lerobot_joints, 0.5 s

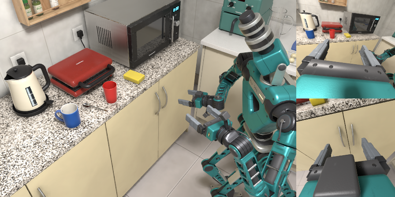R joints -3 39 -50 136 -56 -108 82, 338 -290 352, 70 -67 -26, -69 -72 0, 94. L joints 28 34 12 130 -83 73 -19, 400 156 644, 43 -90 -7, -90 -43 -7, 94. Torso joints 122. Camera 666 895 1370, -7 -76 -65, -99 11 -2
{"right_j1.pos": -3.0, "right_j2.pos": 39.1, "right_j3.pos": -49.8, "right_j4.pos": 136.3, "right_j5.pos": -55.9, "right_j6.pos": -108.2, "right_j7.pos": 82.2, "right_grip.pos": 100, "left_j1.pos": 27.8, "left_j2.pos": 33.9, "left_j3.pos": 12.1, "left_j4.pos": 130.0, "left_j5.pos": -83.0, "left_j6.pos": 72.5, "left_j7.pos": -18.5, "left_grip.pos": 100, "t1.pos": 121.8}

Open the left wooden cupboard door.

{"right_j1.pos": -4.8, "right_j2.pos": 37.2, "right_j3.pos": -45.1, "right_j4.pos": 133.4, "right_j5.pos": -53.6, "right_j6.pos": -104.1, "right_j7.pos": 82.4, "right_grip.pos": 57, "left_j1.pos": 28.0, "left_j2.pos": 34.0, "left_j3.pos": 12.0, "left_j4.pos": 129.9, "left_j5.pos": -82.9, "left_j6.pos": 72.5, "left_j7.pos": -18.4, "left_grip.pos": 100, "t1.pos": 120.9}
